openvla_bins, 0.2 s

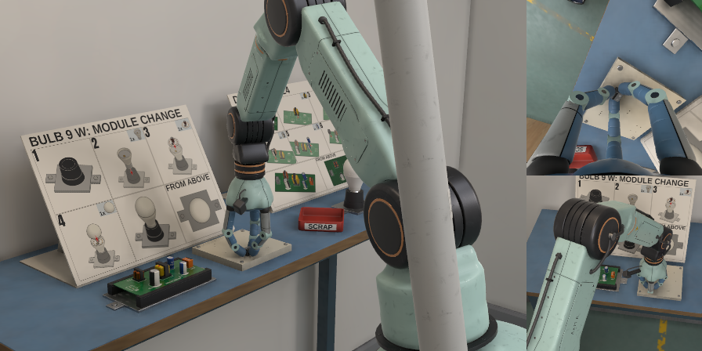R -26 145 1601, 0 96 27, -75 -18 63, 10, tips 0 -7 146, 14 8 146, -14 8 146. Camera 607, 0 -96 -27

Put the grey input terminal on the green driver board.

128 128 128 128 128 128 0 128 131 126 124 126 125 131 126 125
